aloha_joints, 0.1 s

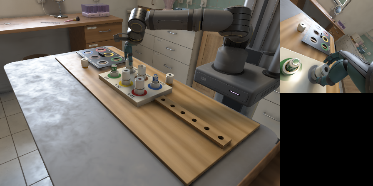R joints -28 69 -82 85 34 69 70, 464 -247 85, 1 1 -100, -44 -90 -1, 45, tips 12 10 105, 20 68 106, 5 68 106. Torso joints 499. Base. Camera 938 408 408, -55 -66 -52, -78 62 4
[-0.490, 1.198, -1.431, 1.486, 0.595, 1.204, 1.220, 0.56, 0.012, 0.010, 0.105, 0.020, 0.068, 0.106, 0.005, 0.068, 0.106, 0.499, 0.000, 0.000, 0.000]

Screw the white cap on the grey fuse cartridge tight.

[-0.622, 0.917, -1.349, 1.824, 0.592, 0.669, 0.604, 0.57, 0.012, 0.010, 0.105, 0.020, 0.069, 0.106, 0.005, 0.068, 0.105, 0.499, 0.000, 0.000, 0.000]
